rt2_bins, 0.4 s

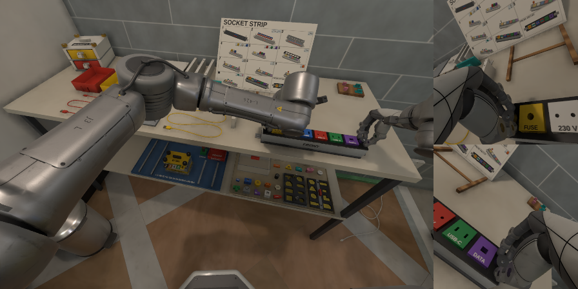R 537 -512 916, 0 0 -100, 98 -18 0, 17, tips 15 30 134, 25 63 135, 7 64 135, -11 43 70. L 617 -203 916, 0 0 -100, -97 -23 0, 16, tips 15 -32 134, 26 -63 135, 6 -65 135, -11 -43 67. Base. Camera 133 -7 1364, 66 -2 -75, -3 -100 0

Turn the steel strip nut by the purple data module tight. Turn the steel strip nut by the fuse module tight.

0 128 128 128 128 128 100 251 128 133 126 128 125 127 128 126 127 128 128 126 128 128 128 129 128 101 252 127 127 127 128 128 128 128 128 128 128 127 125 128 128 128
